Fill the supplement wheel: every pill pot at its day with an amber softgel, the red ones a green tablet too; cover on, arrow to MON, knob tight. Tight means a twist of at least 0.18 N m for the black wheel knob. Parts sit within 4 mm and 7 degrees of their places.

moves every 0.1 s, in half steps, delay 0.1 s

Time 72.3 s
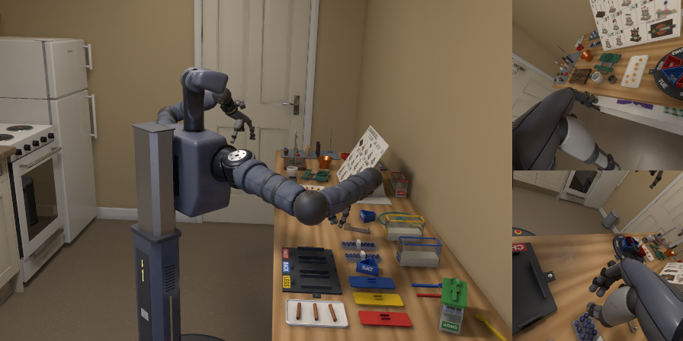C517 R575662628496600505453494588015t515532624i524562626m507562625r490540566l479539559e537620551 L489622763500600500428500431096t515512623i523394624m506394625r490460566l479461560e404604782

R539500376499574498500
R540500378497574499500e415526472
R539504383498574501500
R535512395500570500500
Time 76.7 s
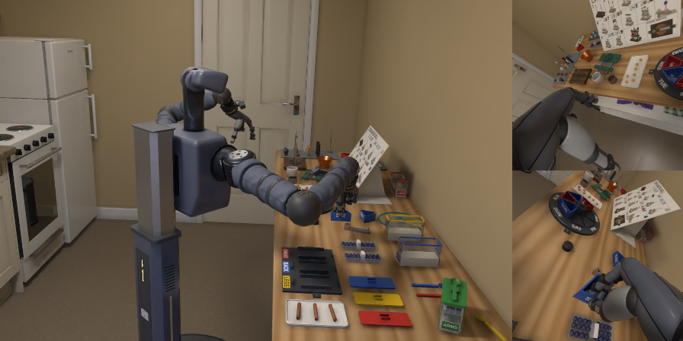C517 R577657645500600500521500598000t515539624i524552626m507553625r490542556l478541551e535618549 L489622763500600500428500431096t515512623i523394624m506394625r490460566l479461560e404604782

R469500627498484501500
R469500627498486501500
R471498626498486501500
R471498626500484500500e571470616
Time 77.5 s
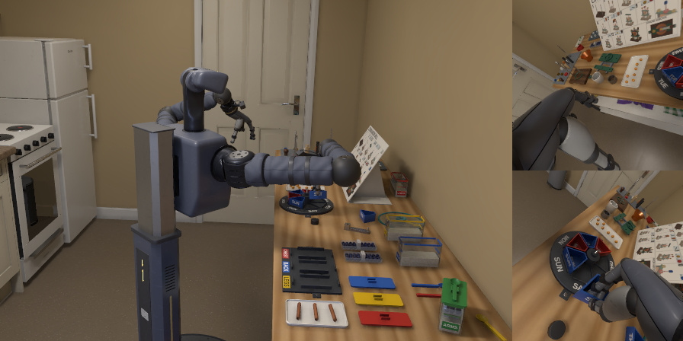C517 R564657700499600495498505600000t515539624i524552626m507553625r490542556l478541551e570605595 L489622763500600500428500431096t515512623i523394624m506394625r490460566l479461560e404604782

R484538566500488500500
R493542528500492500500
R500528504
R501508497502498499500
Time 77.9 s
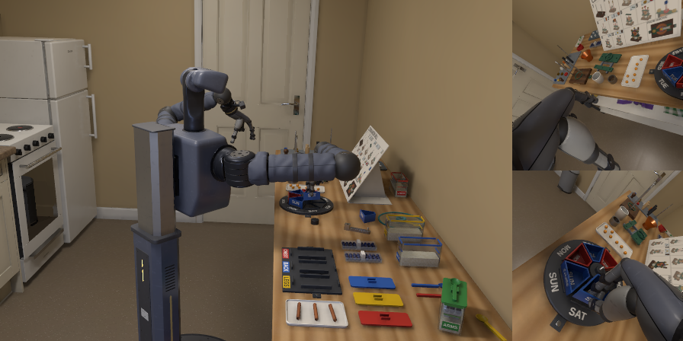C517 R560665712500600494490506599000t515539624i524552626m507553625r490542556l478541551e573606612 L489622764500600500428500431096t515512623i523394624m506394625r490460566l479461560e404604782

hold
hold
R503506501502502499500
R504514500503504501500
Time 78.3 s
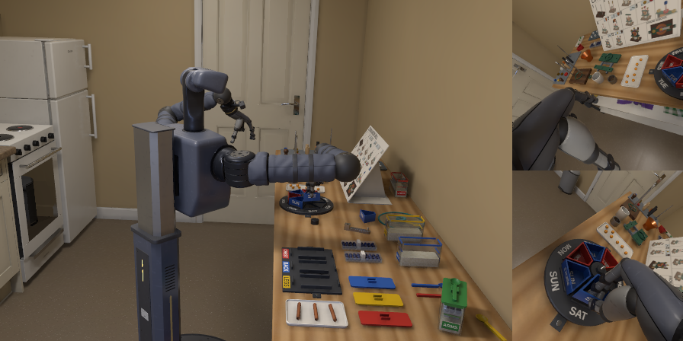C517 R561665712500600495490505599000t515539624i524552626m507553625r490542556l478541551e573607612 L488622763500600500428500431096t515512623i523394624m506394625r490460566l479461560e404604782

R504524499
R502528499
R501524502
R499516503
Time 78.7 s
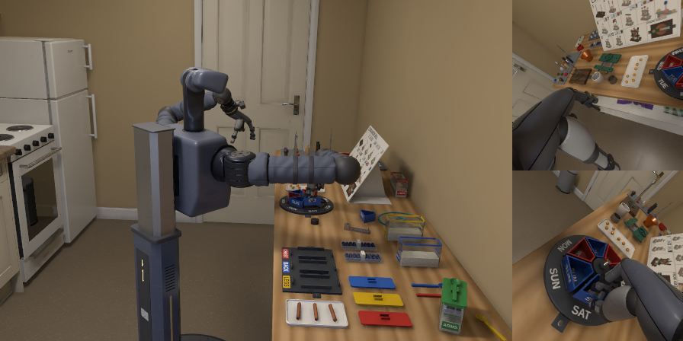C517 R561671712499600496491504600000t515539624i524552626m507553625r490542556l478541551e573609612 L489622763500600500428500431096t515512623i523394624m506394625r490460566l479461560e404604782

R498508507
R497504510
R496504508
R499508503502500499500
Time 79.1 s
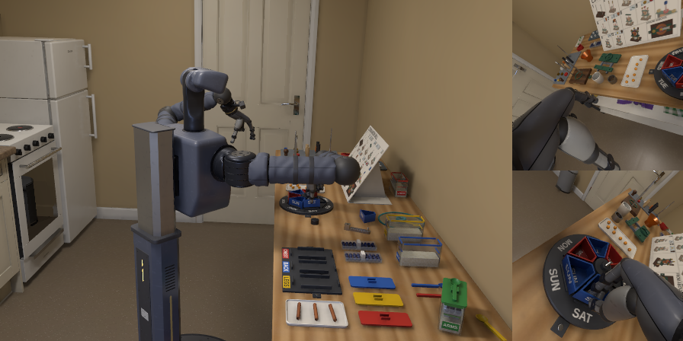C517 R561673714499600496491504600000t515539624i524552626m507553625r490542556l478541551e574610613 L489622763500600500428500431096t515512623i523394624m506394625r490460566l479461560e404604782

R500510496511500502500
R503510490518500504500e497512463
R501508491514500503500e497506475
hold
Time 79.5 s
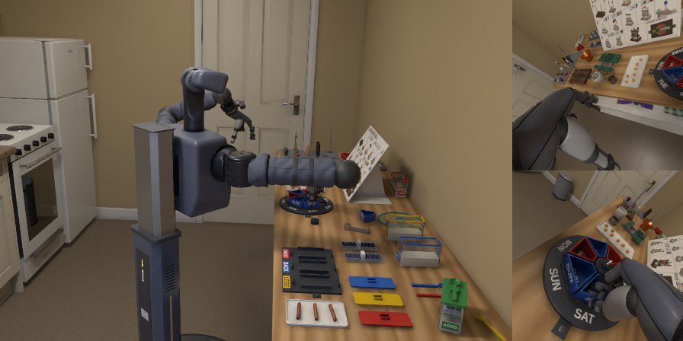C517 R561675713498600505491495599000t515539624i524551626m507553625r490542556l478541551e573612610 L489622763500600500428500431096t515512623i523394624m506394625r490460566l479461560e404604782

hold
hold
Rt501507498i499497499m499497499
Rt501500500i500501500m500499500
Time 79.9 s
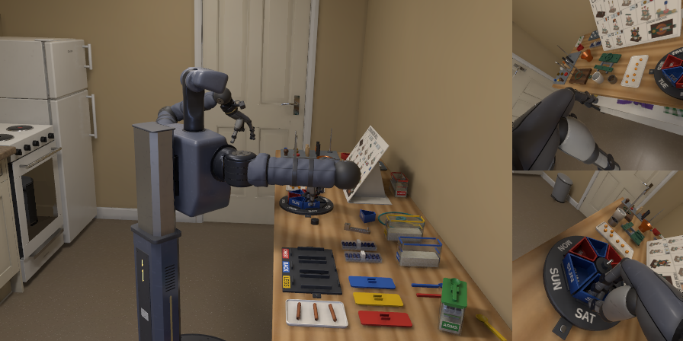C517 R561675713497600506491494599000t515539624i523551626m507553625r490542556l478541551e573612609 L489622763500600500428500431096t515512623i523394624m506394625r490460566l479461560e404604782

R500500500t500499500i500502500m500501500
Rt500497500i500503500m500503500
Rt500497500i500504500m500504500
Rt500494500i500510500m500507500r500499502l500499501
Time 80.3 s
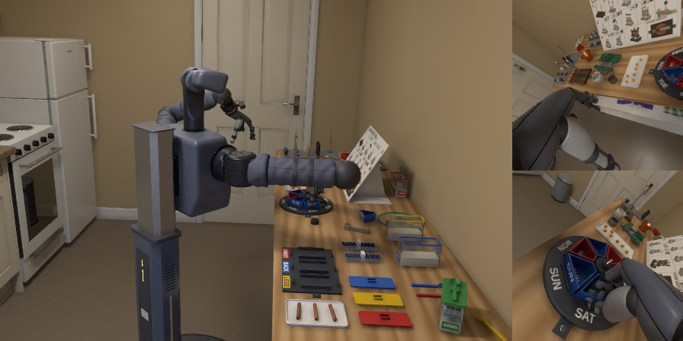C517 R561675713497600506491494599004t515536624i523554626m507556625r490542556l478541551e573612609 L489622763500600500428500431096t515512623i523394624m506394625r490460566l479461560e404604782

Rt500496500i500507500r500497503l500498505
Rr500499506l500499504
Rr500499504
Rr500500503l501499504
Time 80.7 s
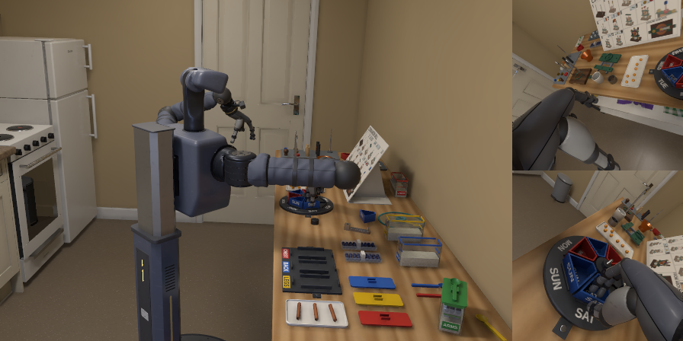C517 R561675713497600506491494599015t515532624i523562626m507562625r490540561l478540555e573612609 L489622763500600500428500431096t515512623i523394624m506394625r490460566l479461560e404604782

Rr500500502l501499504
Rr500500502
Rr500500502
Rr500500502l500500501
Rr500500502
hold
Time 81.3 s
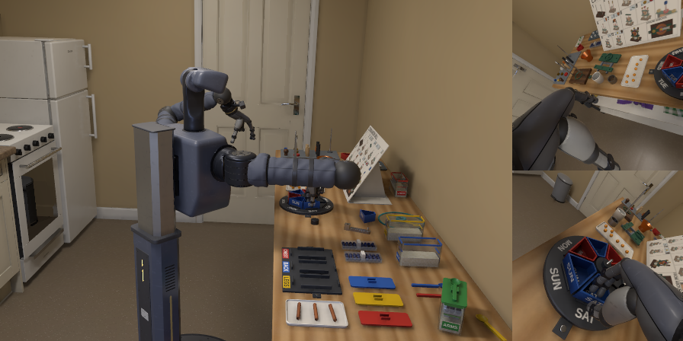C517 R561675713497600506491494599015t515532624i523562626m507562625r490540565l478539559e573612609 L489622763500600500428500431096t515512623i523394624m506394625r490460566l479461560e404604782

hold
R501476497 L517510504t500492501i500511501m500508500
R505452492 L538524509t500488501i500515501m500512500
R521436471 L564538517t500488501i501513500m500512500
R538432447 L582548520502500499500t500488500i501511500m500512500
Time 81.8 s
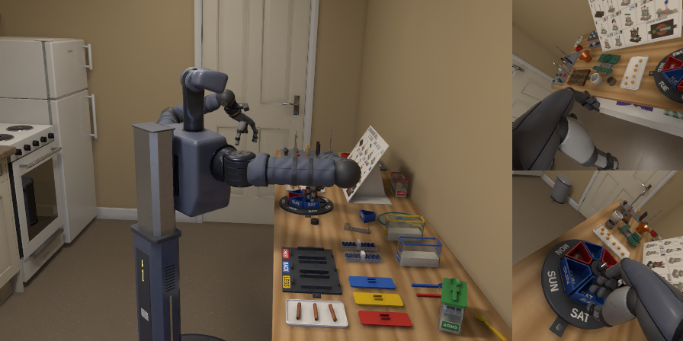C517 R562668711497600506491494599015t515532624i523562626m507562625r490540566l478539559e573611607 L494626765500600500428500431083t515503624i523407625m506403625r490460566l479461560e407605783

R556446421 L596556522t500487500i500512500m500512500
R566466403 L601560524501500497500t500488500i500512500m500512500
R570476397 L603562525503500497500t500488500i500512500m500512500
R569478399 L602562526t500489500i500512500m500512500e573522490
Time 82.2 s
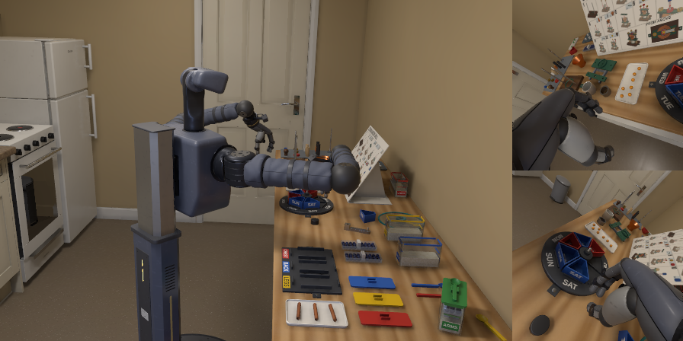C517 R574658693498600506491494599015t515532624i523562626m507562625r490540566l478539559e569609591 L515638770500600500428500431054t515488624i524422625m506418625r490460566l479461560e422610783

R569478399 L602560526t500490500i500512500m500512500e575518485
R571476399e466498442 L602560526t500491500i500505500m500512500
R571476399 L602562526503500497500t500491500i500505500m500505500
R569478399 L600562527t500497500m500505500
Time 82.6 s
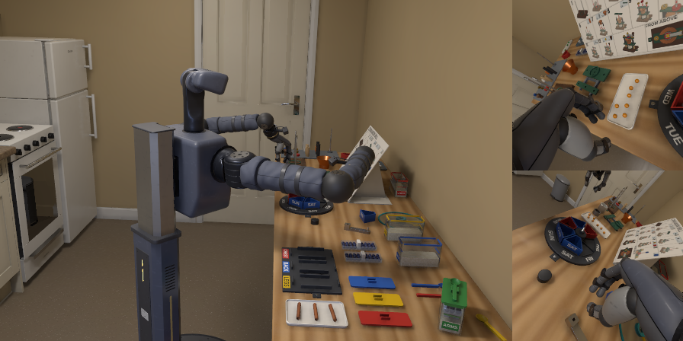C517 R590652671497600506491494599015t515532624i523562626m507562625r490540566l478539559e561611576 L537651776500600501428501431028t515476625i524433625m506433626r490460566l479461560e439615779

R564482403 L588568523t500496500m500502500
R559482414 L571570518t500497499i500502499m500503499l500500499
R546484434 L543562512t501489497i499505498m500506498r500499498l500499498
R531488456 L517546506500500496500t500499500i500499500m501500500r500499500l501500500
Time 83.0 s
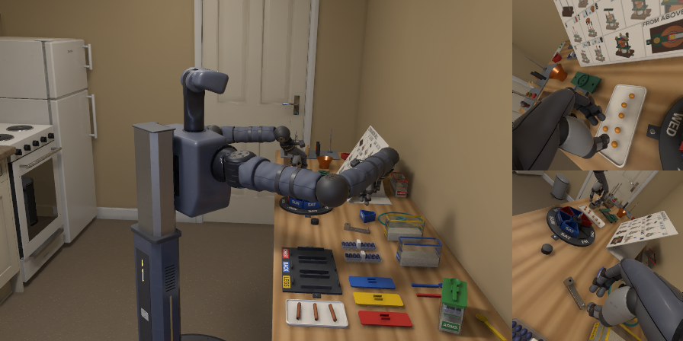C517 R603649651497600506491494599015t515532624i523562626m507562625r490540566l478539559e556611568 L554666780501600502428502431019t515471624i524437625m506436625r490460566l479461559e454621772

R514494480 L503524503i500498501m500498501r500500501l500500501
R502498495 Lm500497501l500500501
L498500501502500499500
hold
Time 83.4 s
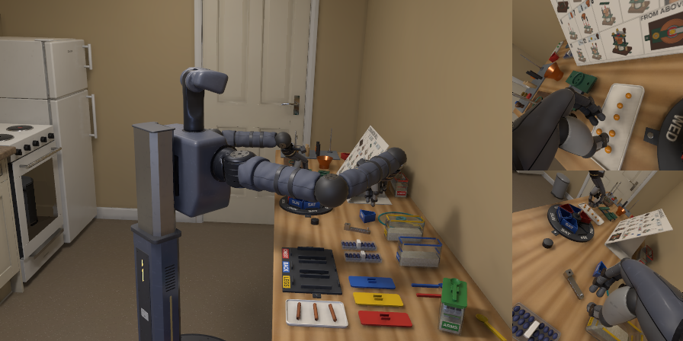C517 R606647647497600506491494599015t515532624i523562626m507562625r490540566l478539559e556611568 L555670780503600502428503431019t515470624i524436625m506436625r490460566l479461560e456625771

hold
L498520501
L499542503
L501550502
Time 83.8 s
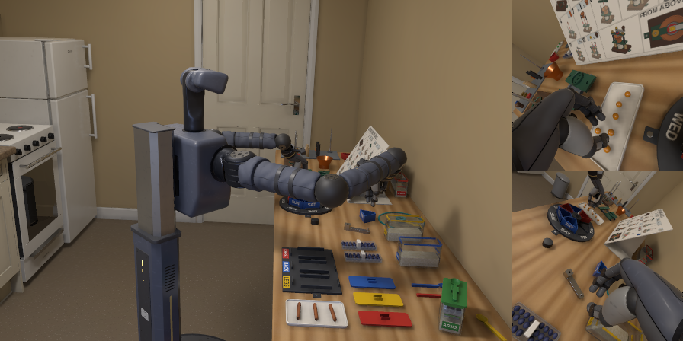C517 R606648647497600506491494599015t515532624i523562626m507562625r490540566l478539559e556611568 L555673781503600503428504431020t515470624i524436625m506436625r490460566l479461560e455626771

L500544500e503512497
L499526498e499508498
Le502502499
hold
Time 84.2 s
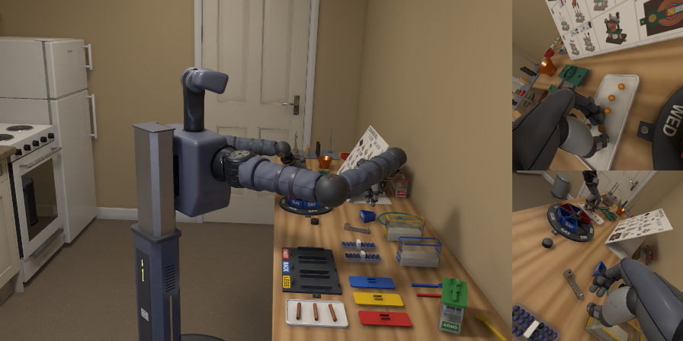C517 R606648647497600506491494599015t515532624i523562626m507562625r490540566l478539559e556611568 L555681781503600503428504431020t515470624i524436625m506436625r490460566l479461560e455629770

hold
L500502500
L500504500
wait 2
Lt500495500i500505500m500505500
hold
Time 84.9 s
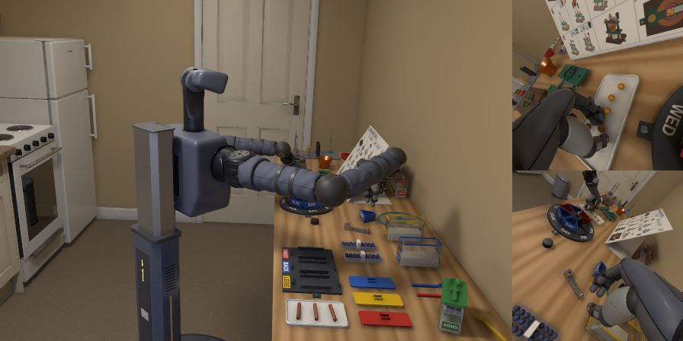C517 R606648647497600506491494599015t515532624i523562626m507562625r490540566l478539559e556611568 L555681781503600503428504431020t515470624i524436626m506436625r490460566l479461560e455629770

Li500506500m500505500
Lt500495500i500506500m500505500
Lt500495500i500506500m500505500
Lt500497500i500506500m500503500
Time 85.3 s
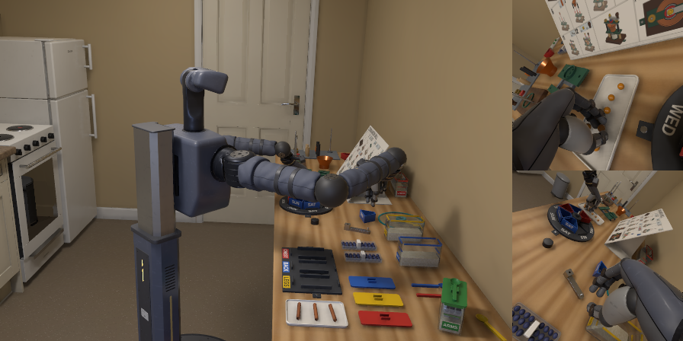C517 R606647647497600506491494599015t515532624i523562626m507562625r490540566l478539559e556611568 L555681780503600503428504431008t515466625i524443626m506442626r490460566l479461560e455629770

Lt500497499i500502499m500502499
Lt501493498i499503498m500503498r500500498l500500499
Lt501491497m500504498r500500497l501500497
Li499503499
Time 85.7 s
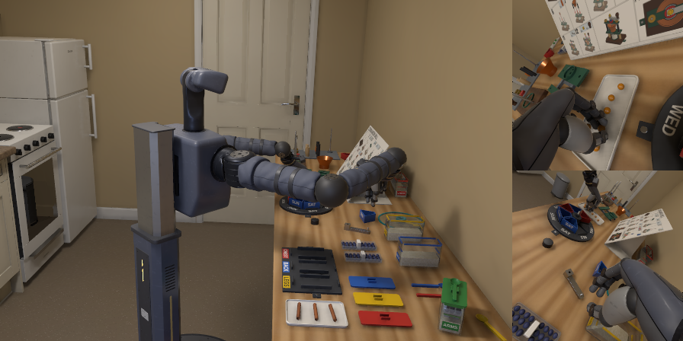C517 R606648647497600506491494599015t515532624i523562626m507562625r490540566l478539559e556611568 L555681780503600503428504431006t515465625i524445625m506443625r490460565l478461559e455629770

Li499504499r500500497l501500497
Lm500505498r500500497
Lr500500497l500500498
Lr500500497l500500498
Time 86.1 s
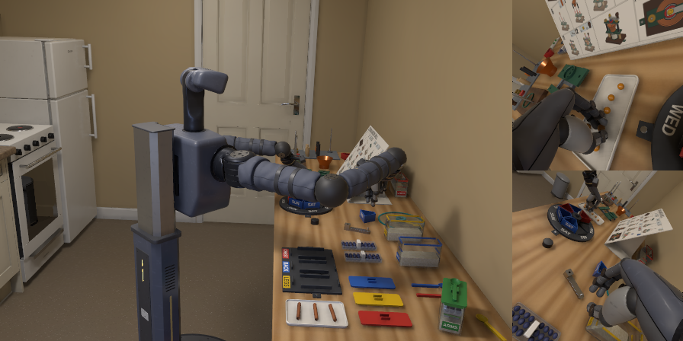C517 R606648647497600506491494599015t515532624i523562626m507562625r490540566l478539559e556611568 L555681780503600503428504431005t515465624i524445626m507443626r491460561l479461556e455629770

hold
L499492503r499499498l500499498
L499472503
L498442494
L496416484r500498499l500499499
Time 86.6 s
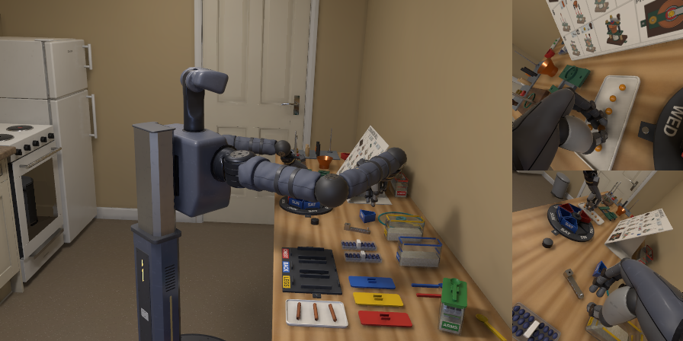C517 R606648647497600506491494599015t515532624i523562626m507562625r490540566l478539559e556611568 L555678781503600503428504431005t515465624i524445626m507443626r490460558l479460553e455628770

L489418459
L479448420e498476505
L471480394e501486502
L470494385499502503500
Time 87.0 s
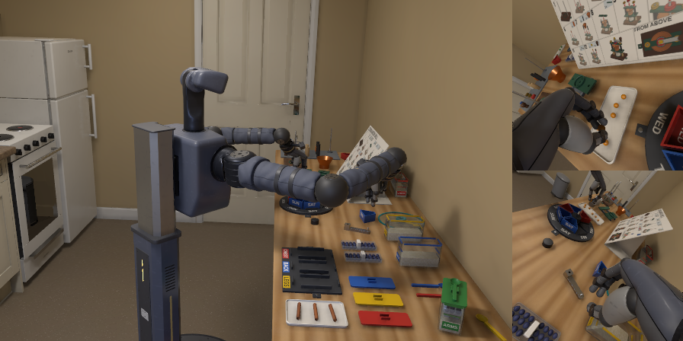C517 R606648647497600506491494599015t515532624i523562626m507562625r490540566l478539559e556611568 L553663771503600503428504431005t515465624i524445626m507443626r490458557l478459552e454622772

L469500383
L468502382
L472510397
L479526420500502500500
